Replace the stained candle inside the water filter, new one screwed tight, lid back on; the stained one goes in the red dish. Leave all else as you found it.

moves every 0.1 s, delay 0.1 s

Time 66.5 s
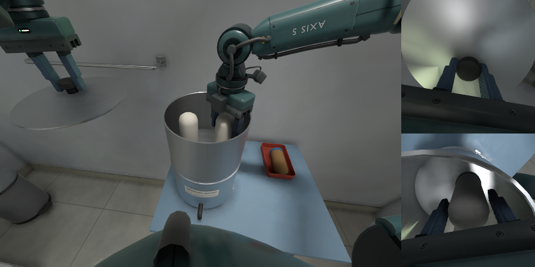C543 R517574332500600500573500432064e582497302 L424542332500600500401500486035e386510271

R500500500500443500500
R500500500500444500500e505511505
R500500499500444500500
R500500500500444500500
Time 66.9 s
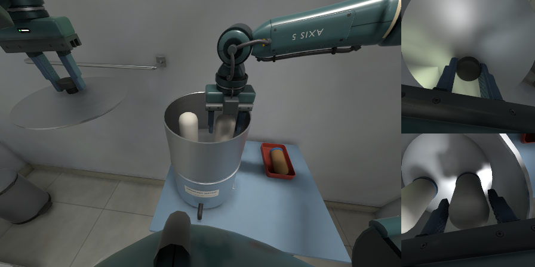C543 R517574332500600500598499519064e585504305 L424542332500600500401500486035e386510271

R501500500500444500500e504511504
R500500500500444501500
R500500499500444501500
R500500500500444500500e502509504
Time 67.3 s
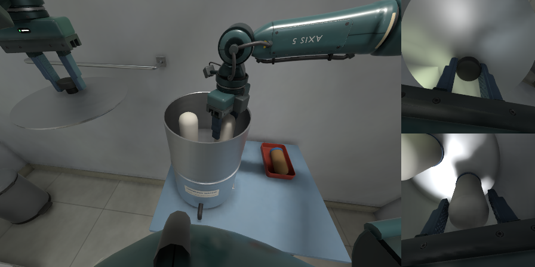C543 R517574332500600500551500586064e587509307 L424542332500600500401500486035e386510271

R500500500500444500500
R500500500500444500500
R500500500500445500500e502507502
R500500500500444500500
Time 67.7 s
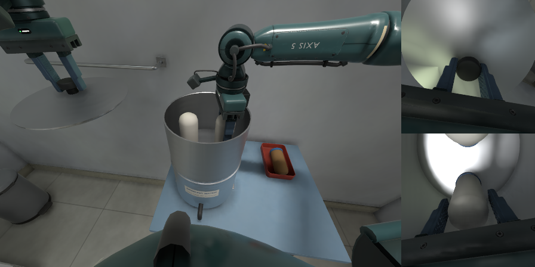C543 R517574332500600500472500596064e587513308 L424542332500600500401500486035e386510271

R500500499500444500500
R500500500500444500500
R501500500500444500500e501506502
R500500500500444500500
